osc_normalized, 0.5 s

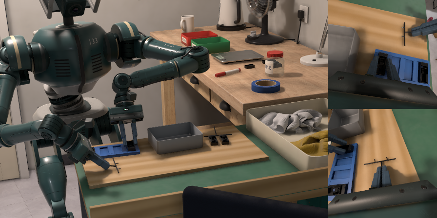R 547 -60 831, 10 70 -71, 99 -15 0, 3. L 443 63 843, 58 -13 -80, -23 -97 -1, 24. Base. Camera 2033 -489 1539, -87 37 -33, 41 91 -5

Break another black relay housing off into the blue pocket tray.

[0.000, 0.000, 0.000, 0.000, 0.000, 0.000, 1.00, -0.005, 0.001, -0.028, -0.027, -0.106, 0.000, 1.00, 0.000, 0.000, 0.000]
